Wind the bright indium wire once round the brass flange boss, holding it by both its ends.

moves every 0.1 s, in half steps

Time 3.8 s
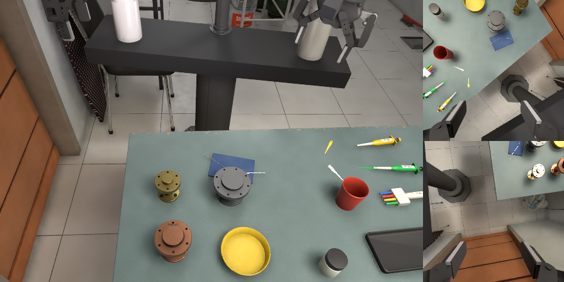C548 R437581395506600494495494400085e418478474 L559582389487599497417491556086e603478459

R500500500500500500460 L500500500500500500460
R508506497499502499460 L498506496499504501460
R522514493497504495460 L498514487499508504460
R544528486496510489500 L496528475498514509500
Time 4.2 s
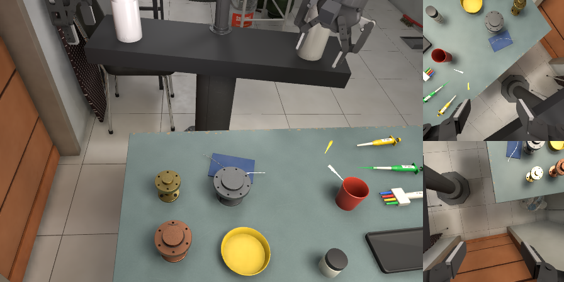C548 R440583394509599492492493401082e419478474 L559584387485599496420490560068e603479457

R568544477493516483500 L492540461494524516460
R583554472490516481460 L490552457494530519470
R583556472490518481467 L490554457491530519500
R582554471492518479500 L485554457488528519500
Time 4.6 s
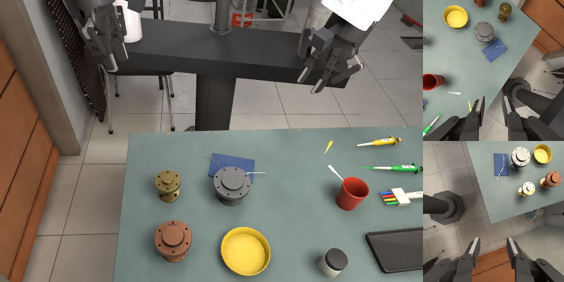C548 R458595388521597485478490403045e419481468 L556595377471596496437484576030e610485446

R580556472491518476500 L486556458488528519500
R579558471491518476500 L483558461488528519500
R579560471491518476500 L482558460486528519500
R579560471493518475500 L479558460483528519500
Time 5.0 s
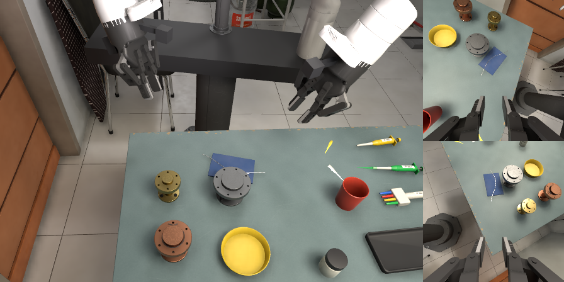C548 R476608381535591476463490408030e420486457 L552608369457590495458485589030e620495433

R576562471493516475500 L479560463483528519500
R576562471494516476500 L477562466483528519500
R575564470496516475500 L477564466483526519500
R566558473496516475500 L478558470481522518500
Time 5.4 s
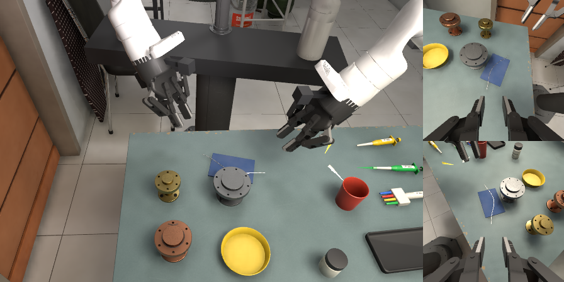C548 R492622375547583469451496413030e419497442 L547622361444582494479492598030e632512420

R555552477496514478500 L480550474484520515500
R541536483496510483500 L483538483488514511500
R523526489498506490500 L489526488491508508500
R512512492 L494512495
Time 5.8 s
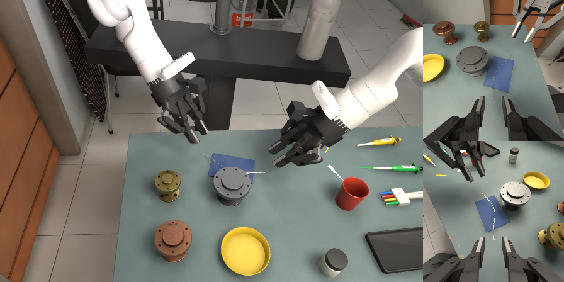C548 R500629371553577465445500417030e415509431 L544629357437577493489500599030e638526414

R504506496500502497500 L500506497499502501500
hold
L500500500
hold
hold
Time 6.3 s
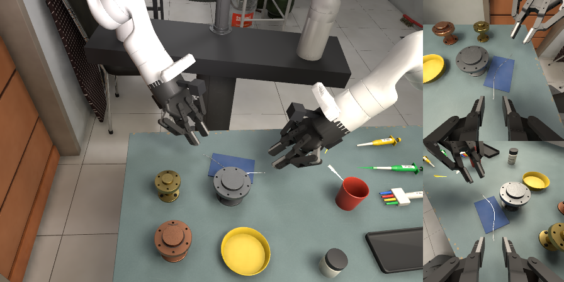C548 R501630371554576464444500417030e415510430 L544630357437577494490500600030e639527413

R507516495500498500488 L492514501500498500488
R512530492 L484530500500496500500
R514538493500498500500 L482540500500496500500
R512532492 L487534499499496499500
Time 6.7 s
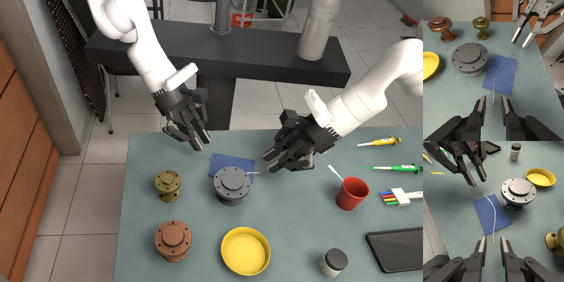C548 R503635370554576465445500416018e416515426 L541635357437577492488500599020e637530411

R508530494500498500500 L490530499500496500500
R505524497 L492524501
R503516497 L499516499
R503508500 L500510500
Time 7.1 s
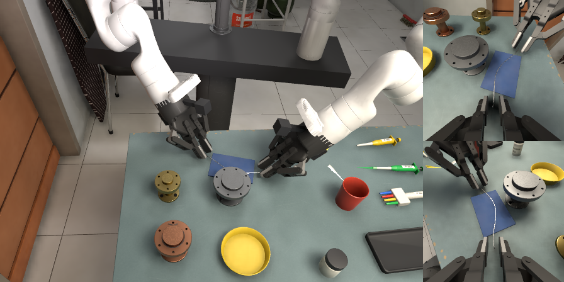C548 R504641369554577466446500416018e416520422 L540640357437577491486500599018e636533409

hold
R500502500
R500502500500500500491 L499500499500500500491
R500502500500500500491 L499500499500500500491
R500502500500500500491 L500500500500500500482
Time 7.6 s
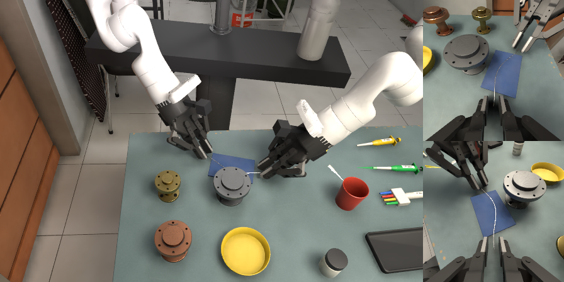C548 R504641369554576465446500416018e416520422 L540641357437577491486500599018e636533408

hold
hold
R499502499500500500491
hold
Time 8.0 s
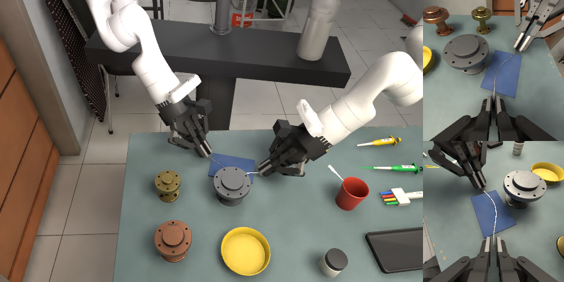C548 R504641369554576465446500416008e417520422 L540641357437577491486500599001e636533409

hold
hold
hold
hold
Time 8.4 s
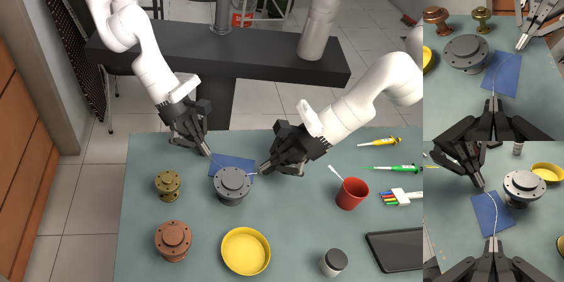C548 R504641369554576465446500416000e416520422 L540641357437577491486500599000e636533409

hold
R500496500 L500494500
R500488500 L499488499
R501472499 L499474499
R497458497 L496462499
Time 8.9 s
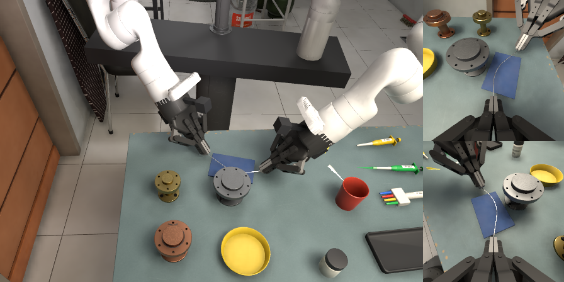C548 R504639369554576465446500416000e417518424 L540639357437577491486500599000e636531409

R491446495 L491446495
R487438491500502500500 L485438490
R479432487500506500500 L475432483500502500500
R469434483501508501500 L466434475500504500500
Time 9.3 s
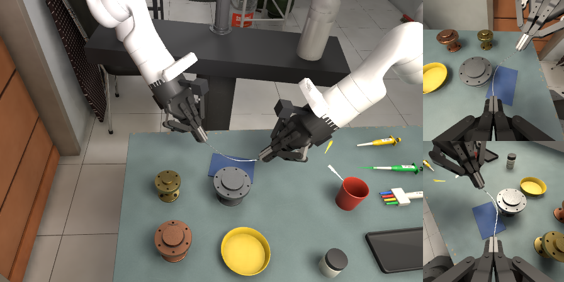C548 R501624367554576464444500417000e416507432 L536625354437577491486500599000e632524412

R458444479500512503500 L455444466500506500500
R452454476500514503500 L446456458500508503500
R449470473501516501500 L440470453500508503500
R444482469501516501500 L437484450500508503500
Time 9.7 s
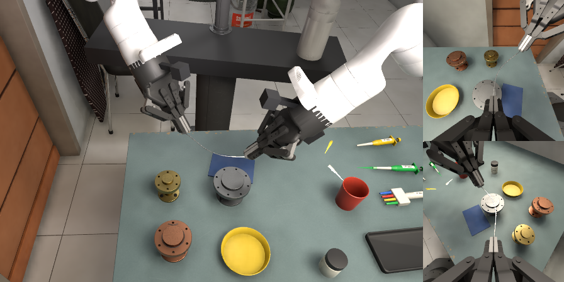C548 R492615363549577460437499422000e416499440 L527615347435576494491500600000e622525408

R444496472500516503500 L435498450499508501500
R443504468500518503500 L437508450499506501500
R446520471501516501500 L438520453500506503500
R446528471499512501500 L441528455499504501500
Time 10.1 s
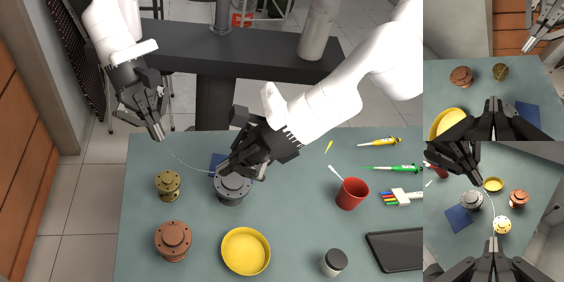C548 R478615355542578454427499432000e415499441 L511615335434575498498500600000e606537399

R453534475499510501500 L447534461499502501500
R462532477499508501500 L456532469497502503500
R471530482 L470532476
R479524487 L478524486
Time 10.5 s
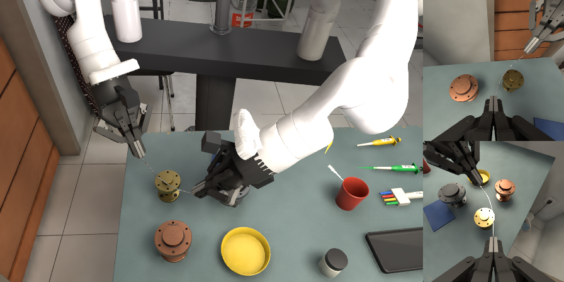C548 R469622350538578451423498436000e410504437 L501623328433574499500501600000e594549395

R490516494 L487514491
R496508496 L495510493
R494504498 L497504497500500500500
hold
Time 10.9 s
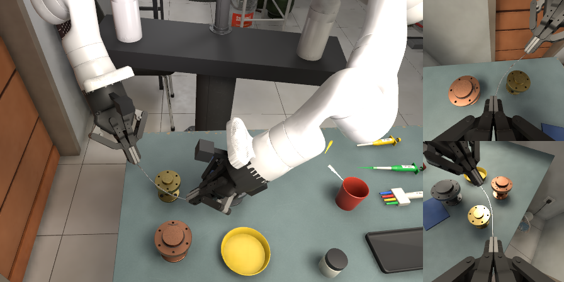C548 R467625349538578451423498436000e408506435 L499625327433574499500501600000e591552394

hold
hold
hold
hold
R503504503 L503504503
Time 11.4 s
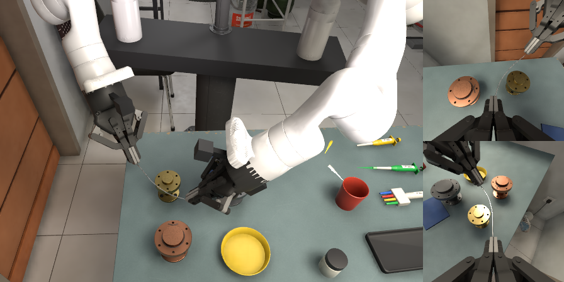C548 R467625349538578451423498436000e408506435 L499625327433574499499501600000e592552394

R506508505 L506508505
R509516511 L510516506
R509518511501502499500 L509518508
R509516511504508496500 L507516504
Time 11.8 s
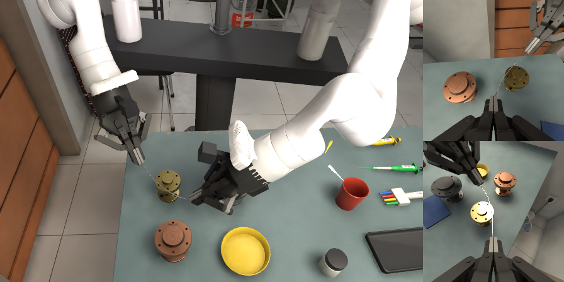C548 R469628351538578451422499437000e409507434 L501628328433574499500501600000e594552394

R511510512511514491500 L501510499499502501500
R516506515516520488500
R518500513520524486500 L499504499499502499500
R524498516523526486500 L499500499497504500500
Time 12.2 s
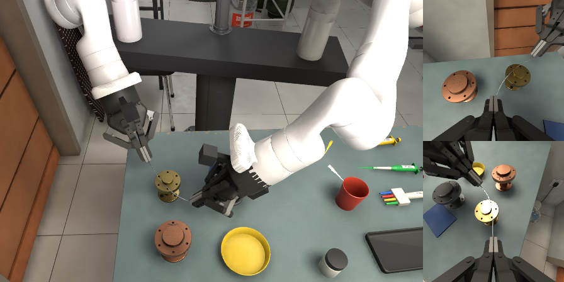C548 R473629354539581456414515452000e413506434 L501629328433574499501502600000e594553394

R522500511523526486500 L500500500497504500500
R527500508523526486500
R524500506522528487500e555490501 L500498500497502500500
R529498504522526487500e558492501
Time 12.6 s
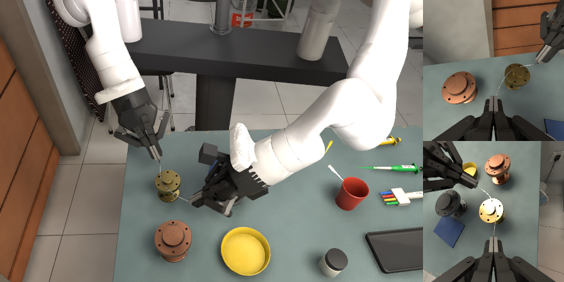C548 R479629356539584462409531475000e423504434 L501629328433574499503504600000e595553394

R526500501522526490500e554496500 L500500503499502501500
R525500498522528490500e552500498 L502500504499502501500
R530500497523528489500e554502497 L502500504499502501500
R525500493522528490500e552508495 L502500504
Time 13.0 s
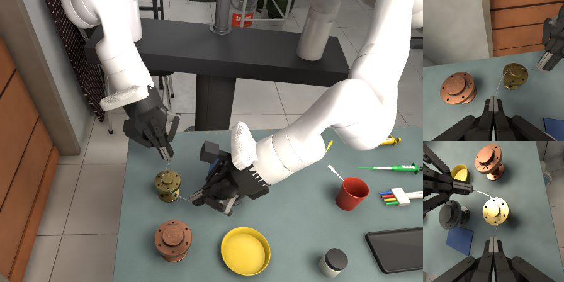C548 R485629355539586468409542501000e435504433 L501629328432573500505505600000e596553394

R525502490522528490500e549510493 L503500503497502500500
R525500487522528490500 L503500503
R523500486522528493500 L503498503499500501500
R520500483522528493500 L503500505499500501500
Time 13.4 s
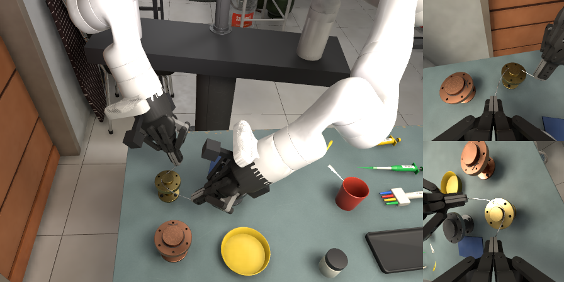C548 R489629353539588474414545525000e445507432 L501629329432573499505506600000e598552394

R520498478522528493500 L503500505
R515496474522528493500 L503500505497502500500
R515496471522528493500 L505500507
R509496465522528496500 L505502510499500501500
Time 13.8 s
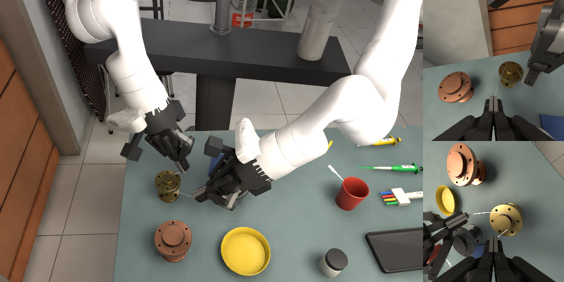C548 R493628346539590482427543554000e452513428 L502629331431573498506508599000e600551394

R505496464521526497500 L504500511
R498498466520524496500 L505500512499500501500
R492500469518522497500 L504498517
R488500474516518500500 L507500525497500503500
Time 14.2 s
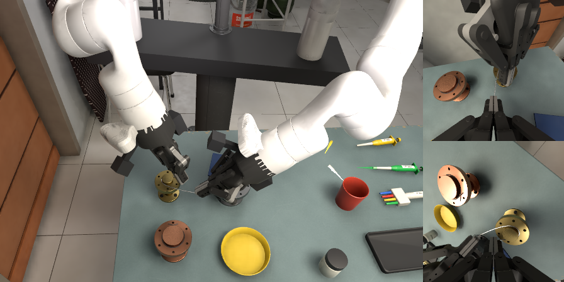C548 R492627339538592489439534572000e455523422 L503629334430572497506509599000e604548395

R489500479513514503500 L505498534496498502500
R491500486509508505500 L496502547497492500500
R497500495506502505500 L488498556499488499500
R501500499503498505500 L479500557500482497500
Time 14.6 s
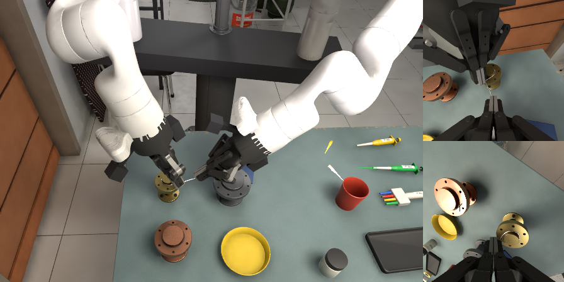C548 R491627337534594493442527577000e456530418 L502629345431572491499511599000e610540399

R501502499500496506500 L470500549500478494500
R499500499500496506500 L459500541500474494500
R499500499502494504500 L455500530500468494500
R501500499500492503500 L457500518500462494500
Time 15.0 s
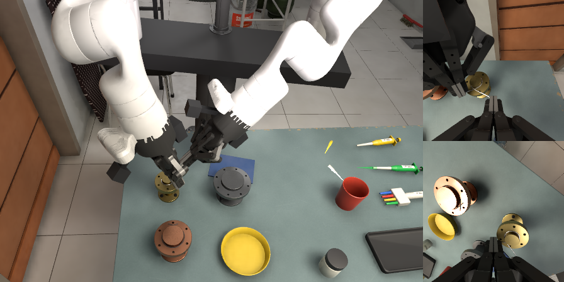C548 R491627337531595495438524574000e457533417 L493630353437574477477511597000e599525405

R500502500497490503500 L458498511498462496500
R500502500497488503500 L463498502496462499500
R501502499497488503500 L467498495496462499500
R500504500496490502500 L473498492496468499500
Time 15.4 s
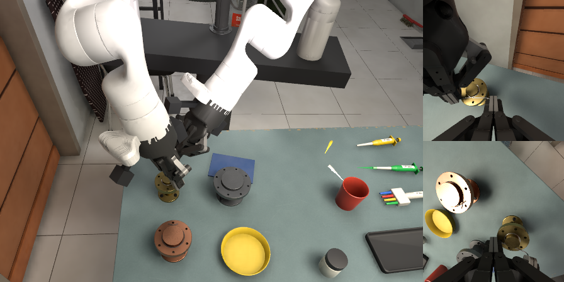C548 R491628337529596496431524568000e458534416 L485630353446574459451513586000e574513415

R500502500496490502500 L478496491494474500500
R501498499496492502500 L490500494496482502500
L491500498497490500500
R501500501500498500500
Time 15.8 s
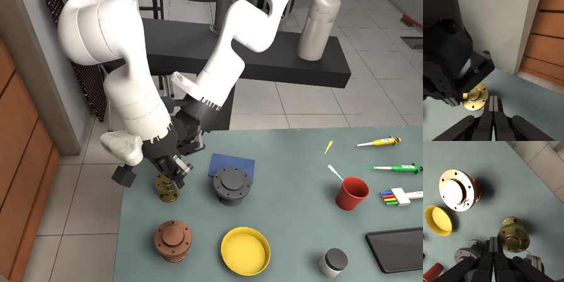C548 R491628337529596495428525564000e458534417 L483629352451572451442514580000e562511422

L494500500500498500500
hold
hold
hold
hold
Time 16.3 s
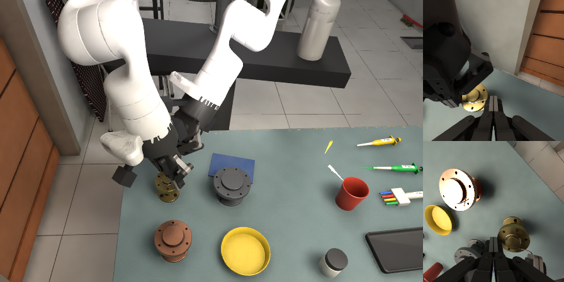C548 R491628337529596495427525564000e458534417 L483629352451572451441514579000e560511423

hold
L499502501
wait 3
R499500499500500500510 L501500501500500500512
hold
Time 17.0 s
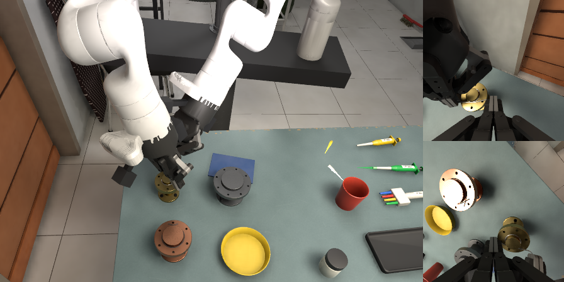C548 R491628337529596495427525564000e458534416 L483630352452572451441514579000e560511423

L500500500
hold
hold
hold
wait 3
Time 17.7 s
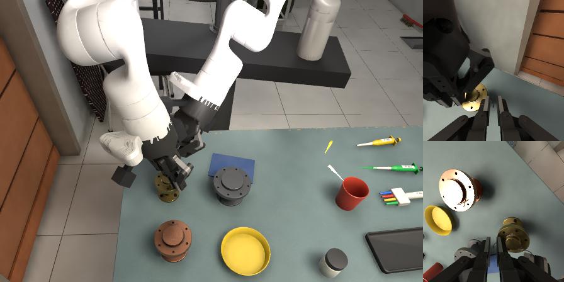C548 R491628337529596495427525564010e458534416 L483630352451572451441514579012e560511423

hold
hold
L500498500
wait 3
R499494501 L503496500
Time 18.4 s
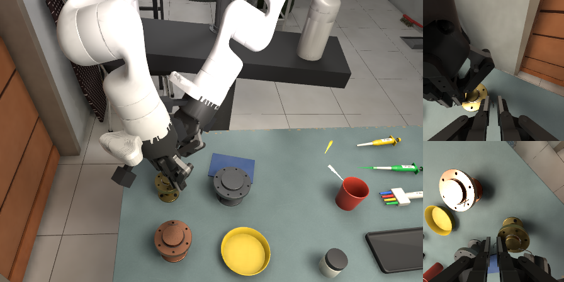C548 R491628337529596495427525564010e458534416 L483629352451572451441514579012e560511423

R496488502 L504490501
R490474502499500499500 L506480505
R483466501498498496540 L509470511500500500538
R474454499494492492500 L517456517
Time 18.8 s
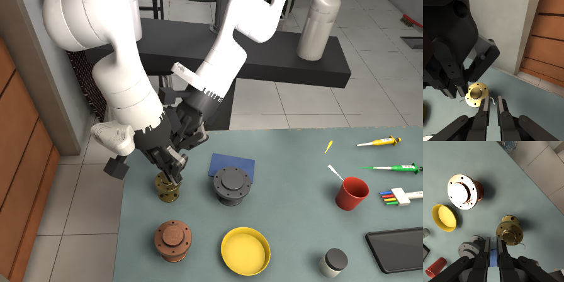C548 R488621337531595494427528562010e456530418 L485624354451572451441514579012e562507426

R469450499491488486500 L524446521
R464454498487486481500 L527444527
R461464495486484480500 L526448528
R471478496488486484500 L518464522
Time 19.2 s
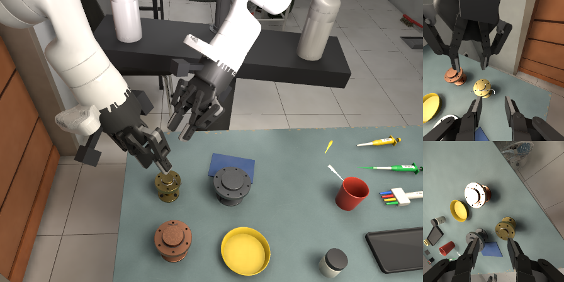C548 R480612336544589489425543550050e444521421 L491612360451572451441514579046e568497434

R484486497491492489500 L512480511
L506496505
hold
hold
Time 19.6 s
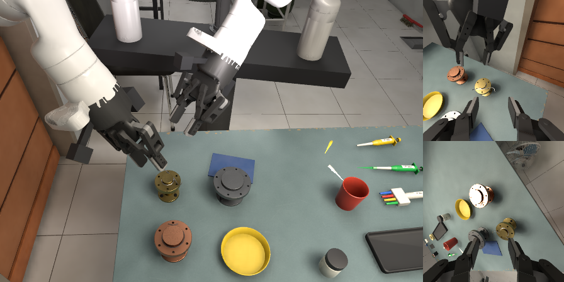C548 R479611336547587488426547547050e440519421 L492611361451572451441514579050e570495436

hold
hold
L500500500
hold
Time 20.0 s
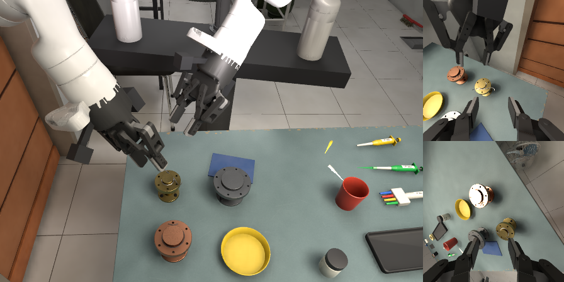C548 R479611336547587488426547548050e440519421 L492611361451572451441514579050e570495436

hold
hold
hold
hold
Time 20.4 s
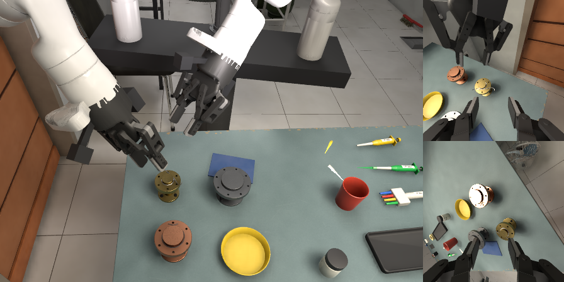C548 R479611336547587488425547548050e440519421 L492611361451572451441514579050e570495436

done
